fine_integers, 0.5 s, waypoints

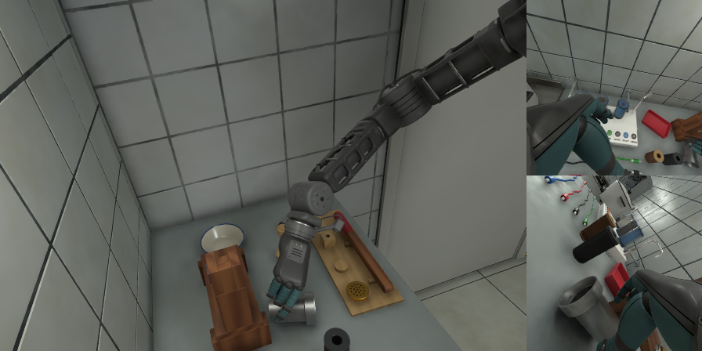R 615 -210 52, 46 -2 -89, 37 91 17, 44, tips 15 7 124, 15 87 125, 6 44 74, -10 40 66. L 526 249 382, -10 -67 -74, -88 -29 38, 96, tips 15 12 123, 21 -106 124, 4 -106 125, -13 -107 122. Base. Camera 713 205 648, -19 -81 -55, -95 29 -10
61461,-20964,5194,5606,26134,1108,4371,1510,658,12428,1523,8705,12525,633,4351,7410,-1009,4005,6613,52615,24905,38222,20691,-12898,3761,9600,1504,1199,12309,2112,-10566,12424,395,-10620,12530,-1256,-10689,12155,0,0,0

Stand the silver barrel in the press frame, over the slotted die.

61879,-20920,3324,5640,26248,1126,3415,1509,1351,12429,1524,7938,12527,635,4353,7421,-1006,4004,6561,52609,24935,38230,20693,-12896,3752,9600,1502,1195,12310,2112,-10562,12425,395,-10616,12531,-1257,-10692,12153,1,5,-1
